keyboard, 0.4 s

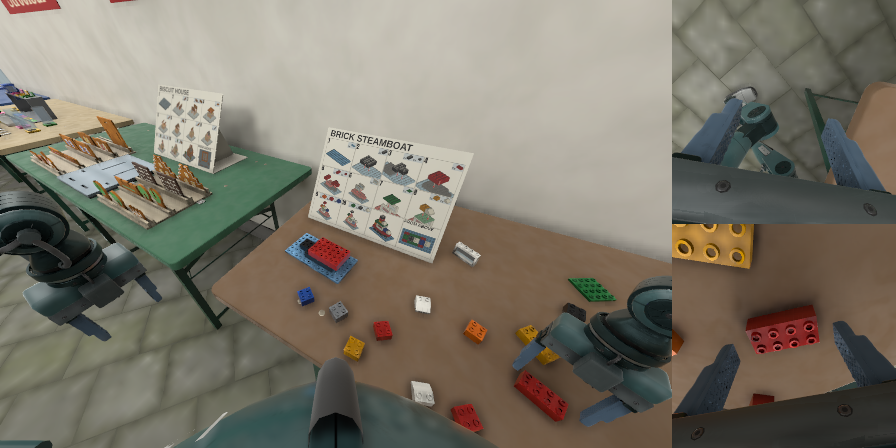R 359 447 110, -19 97 -14, 62 1 -78, 85. L -366 377 203, 0 100 0, 52 0 86, 73. Base. Head 0 40. Camera 1258, 0 64 77, 100 0 0

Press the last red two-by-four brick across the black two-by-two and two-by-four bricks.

R> f18 s1
